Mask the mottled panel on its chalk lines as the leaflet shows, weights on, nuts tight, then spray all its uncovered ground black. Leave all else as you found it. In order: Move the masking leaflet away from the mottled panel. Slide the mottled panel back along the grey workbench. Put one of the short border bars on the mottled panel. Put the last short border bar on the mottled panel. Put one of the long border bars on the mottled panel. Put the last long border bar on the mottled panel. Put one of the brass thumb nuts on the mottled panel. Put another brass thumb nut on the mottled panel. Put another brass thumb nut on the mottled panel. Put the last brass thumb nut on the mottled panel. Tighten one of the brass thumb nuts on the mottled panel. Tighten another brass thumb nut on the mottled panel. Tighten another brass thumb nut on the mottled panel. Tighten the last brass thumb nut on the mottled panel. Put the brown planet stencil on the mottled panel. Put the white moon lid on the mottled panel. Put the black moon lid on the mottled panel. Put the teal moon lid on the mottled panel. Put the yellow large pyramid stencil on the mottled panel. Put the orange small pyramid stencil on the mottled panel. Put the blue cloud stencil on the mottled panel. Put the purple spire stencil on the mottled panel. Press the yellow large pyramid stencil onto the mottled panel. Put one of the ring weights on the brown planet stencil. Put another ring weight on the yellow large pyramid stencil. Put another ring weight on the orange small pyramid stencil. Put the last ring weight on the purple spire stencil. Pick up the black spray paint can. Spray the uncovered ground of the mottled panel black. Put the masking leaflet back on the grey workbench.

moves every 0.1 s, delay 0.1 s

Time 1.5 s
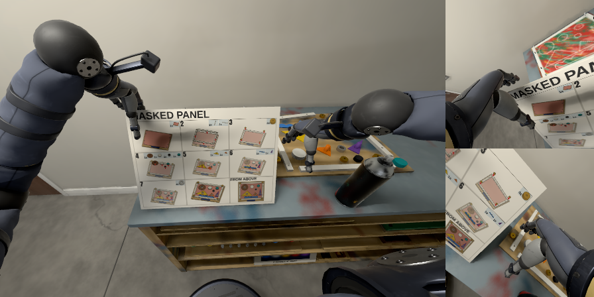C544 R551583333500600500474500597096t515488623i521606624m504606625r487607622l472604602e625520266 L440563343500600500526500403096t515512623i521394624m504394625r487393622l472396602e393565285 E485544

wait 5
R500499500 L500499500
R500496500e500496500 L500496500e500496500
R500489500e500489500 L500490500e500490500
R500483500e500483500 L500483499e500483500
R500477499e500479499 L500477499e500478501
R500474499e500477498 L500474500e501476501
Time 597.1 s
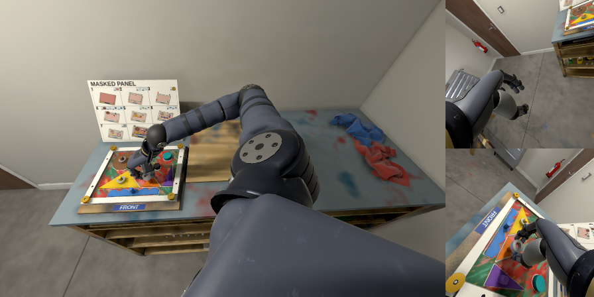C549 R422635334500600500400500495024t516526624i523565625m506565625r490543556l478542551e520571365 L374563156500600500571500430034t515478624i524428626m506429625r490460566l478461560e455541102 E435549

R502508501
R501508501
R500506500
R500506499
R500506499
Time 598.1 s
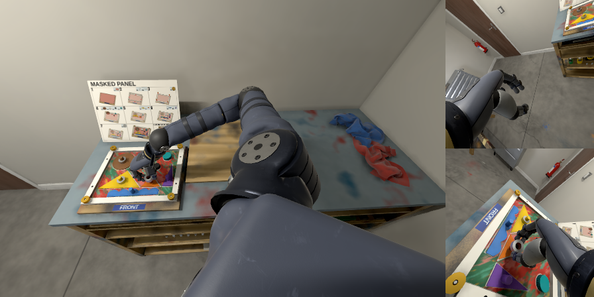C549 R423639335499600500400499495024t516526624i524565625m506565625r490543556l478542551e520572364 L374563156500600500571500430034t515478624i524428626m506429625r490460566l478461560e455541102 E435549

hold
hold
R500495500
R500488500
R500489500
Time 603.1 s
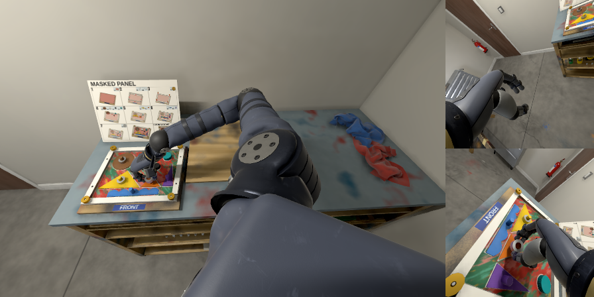C549 R422642335500600501400500495024t515526624i524565625m506565626r490543556l478542551e519574364 L374563156500600500571500430034t515478624i524428626m506429625r490460566l478461560e455541102 E435549

R501507500t501508498i499496499m500497498
Rt500503500i500499500m500499500
Rt500499500i500501500m500501500
Rt500498500i500502500m500502500
Rt500496500i500503500m500503500
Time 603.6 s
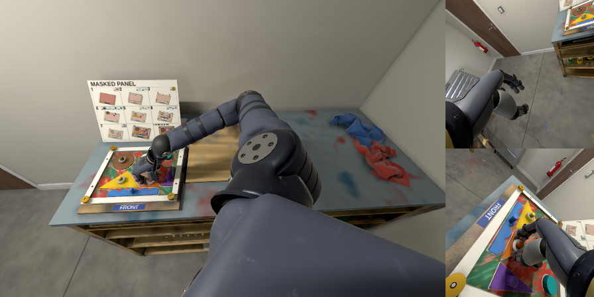C549 R423646335500600501400500495026t515525625i524566626m506566626r490543556l478542551e519575363 L374563156500600500571500430034t515478624i524428626m506429625r490460566l478461560e455541102 E435549

Rt500495500i500504500m500504500
Rt500493500i500506500m500509500r500498504l500498504
Rt500496500i500506500m500509500r500499503l500499503
Rt500499500i500506500m500508500r500498507l501498506
Ri499504500m500501500r500499504l500500503
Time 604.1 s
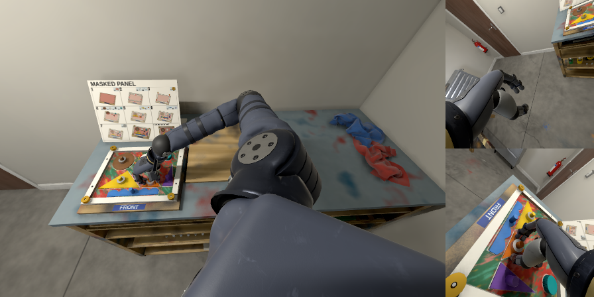C549 R423646335500600501400500495039t515519624i524572625m506574626r490542559l478541554e519575363 L374563156500600500571500430034t515478624i524428626m506429625r490460566l478461560e455541102 E435549

R500498500t500501500m500498500r500500504l500500503
R500487500m500497500r500500502l500500502
R501474501500501500500t500498500i500502500m500501500r500500502
R511465507500505500500i501501500r500500502
R523461515500510500500r500500502l501500501
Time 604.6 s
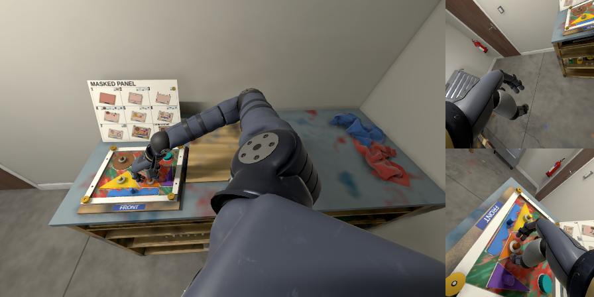C549 R423641335500600501400500496041t515519624i523576625m506575626r490541564l478540558e520573364 L374563156500600500571500430034t515478624i524428626m506429625r490460566l478461560e455541101 E435549

R539470524500516500500i500499500r500499501
R550483531500522500500l501499501
R555494534499524500500
R555498535499524500500
R554500535500524499500
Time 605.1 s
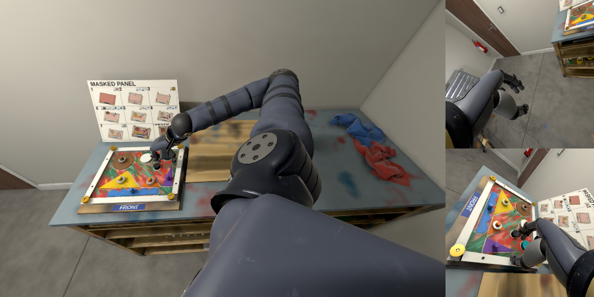C549 R444627349499600500404499529044t515518624i523576625m506577626r490540566l479539559e543557363 L374563156500600500571500430034t515478624i524428626m506429625r490460566l478461560e454541102 E435549

R554500535500524499500e537468481
R555500535500525500500
R555500535500525500500
R555500535500524499500
R555500536500524499500
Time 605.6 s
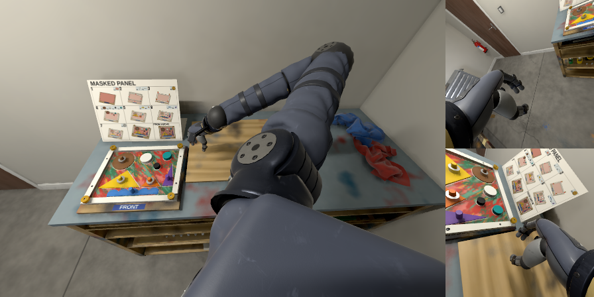C549 R475627368499600500427499569044t515517624i523576625m506577626r490540566l479539559e563538352 L374562156500600500571500430034t515478624i524428626m506429625r490460566l478461560e454541102 E435549

R554500535500524500500
R555500535500525500500
R555500535500525500500
R555500535500524499500e511494487
R555500536500524499500
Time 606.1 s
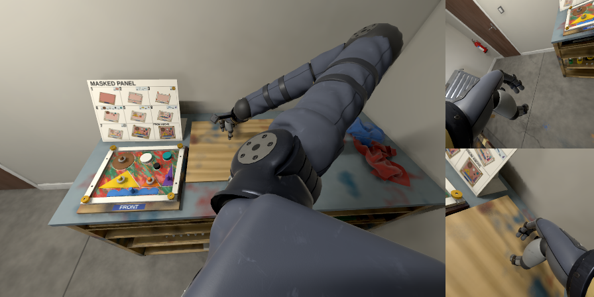C549 R505627388499600500466500594044t515517624i523576625m506577626r490540566l479539559e572528342 L374562156500600500571500430034t515478624i524428626m506429625r490460566l478461560e454541102 E435549

R555500536500524499500
R555501535500524500500
R554500535500525500500
R554500535500525499500
R554500535501524499500
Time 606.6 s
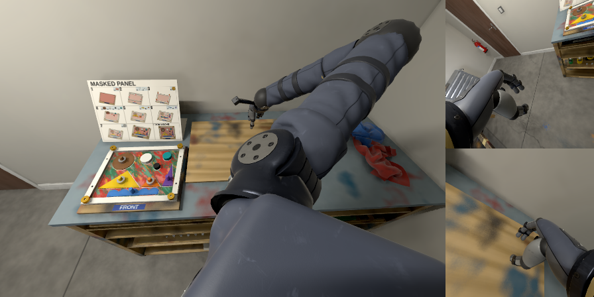C549 R535627408499600499512501599044t515517624i523576625m506577626r490540566l479539559e575526339 L374563156500600500571500430034t515478624i524428626m506429625r490460566l478461560e455541102 E435549

R554501535501524499500
R554503534500524499500
R552509533500523500500
R546514530501520500500
R530518520501514499500
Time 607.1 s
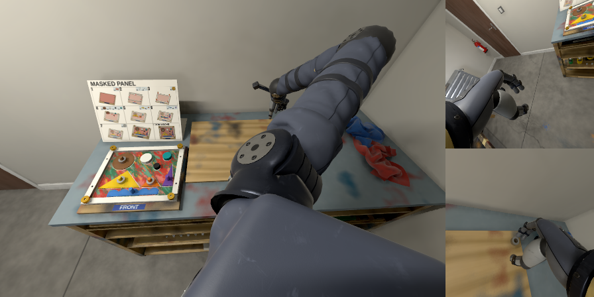C549 R565629427499600500555501583044t515517624i523576625m506577626r490540566l479539559e570531345 L374563156500600500571500430034t515478624i524428626m506429625r490460566l478461560e455541102 E435549

R515519510500507499500
R505512504500503499500
R501504501
hold
hold
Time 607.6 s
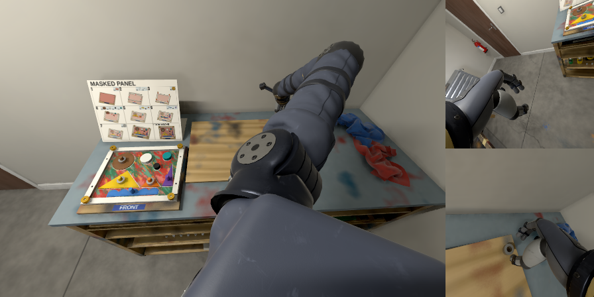C549 R574636432500600500566500575044t515517624i523576625m506577626r490540566l479539559e565538351 L374563156500600500571500430034t515478624i524428626m506429625r490460566l478461560e455541101 E435549

hold
hold
R500500499
hold
R500500499
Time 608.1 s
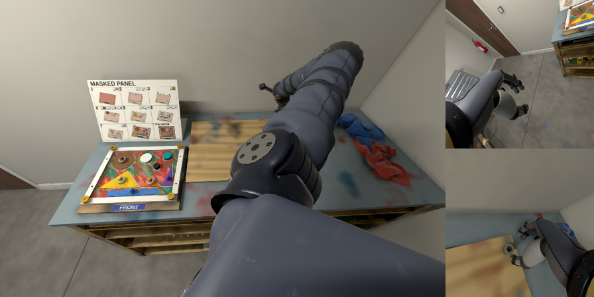C549 R574636432500600500566500575044t515517624i523576625m506577626r490540566l479539559e565538351 L374563156500600500571500430034t515478624i524428626m506429625r490460566l478461560e455541101 E435549

hold
hold
hold
hold
R500500500
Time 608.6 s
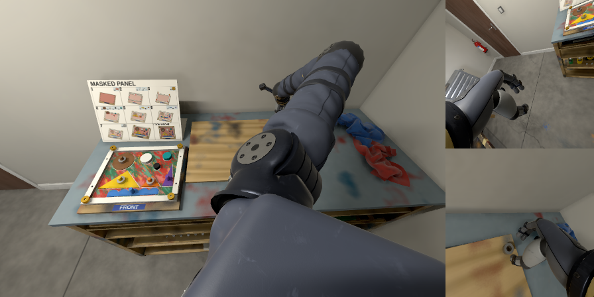C549 R574636432500600500566500575044t515517624i523576625m506577626r490540566l479539559e565538351 L374563156500600500571500430034t515478624i524428626m506429625r490460566l478461560e455541102 E435549

hold
R500507501
R500516501
R499521501
R500522502t500502500i500498500m500497500
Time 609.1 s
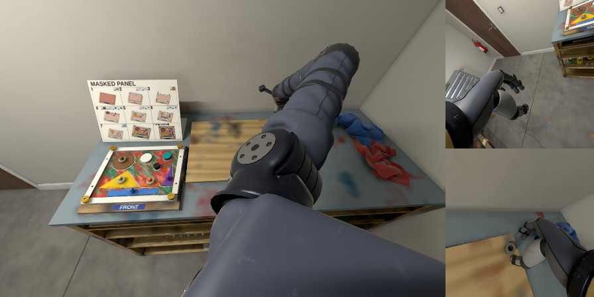C549 R574640433500600500566500575044t515517624i523576625m506577626r490540566l479539559e563540352 L374563156500600500571500430034t515478624i524428626m506429625r490460566l478461560e455541102 E435549

R500518501t500504499m500497499
R500513500t500502500m500498500
R501507499500500500500t500503500i500499500m500498500
R500503499t500499500m501500500
hold
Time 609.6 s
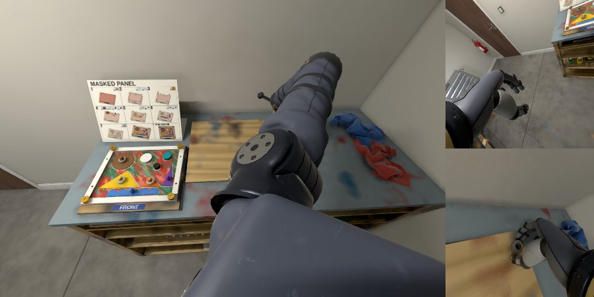C549 R574648433500600500566500575039t515520624i523574625m506574625r490540566l479539559e559545355 L374563156500600500571500430034t515478624i524428626m506429625r490460566l478461560e455541102 E435549

Rt500502500i500498500m500497500
Rt500504500i500495500m500495500
hold
Rt500504500i500495500m500495500
Rt500503500i500495500m500495500
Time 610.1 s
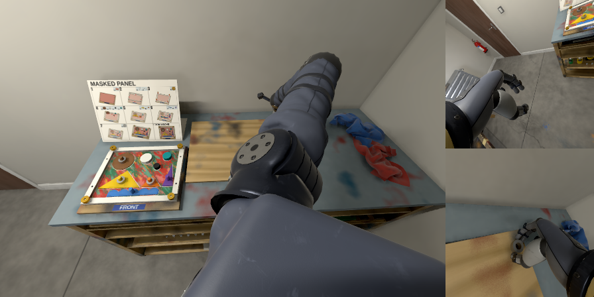C549 R573649433500600500566500575031t515523624i523570625m507570625r490540566l479539559e559545355 L374563156500600500571500430034t515478624i524428626m506429625r490460566l478461560e455541102 E435549

Rt500504500i500495500m500495500
Rt500499500i500495500m500499500
Rt500501500i500499500m500499500
Rt500507499i500498499m500497499r500500499l500500499
Rt501509498r500500497l500500497
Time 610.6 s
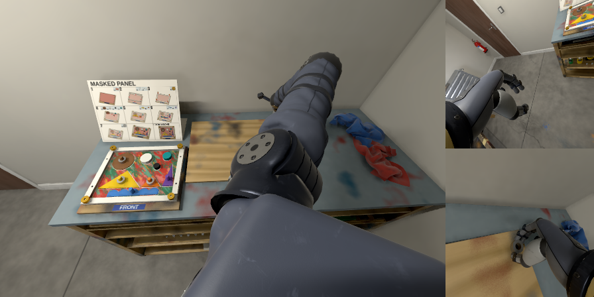C549 R574648433500600500566500575027t515523625i524565626m507566626r490540566l479539559e559545355 L374563156500600500571500430034t515478624i524428626m506429625r490460566l478461560e455541102 E435549

hold
Ri499496499m499495498r500500497l501500497
Rt500507499r500500497l501501498
Rl501501498
Rr500500497l500500498
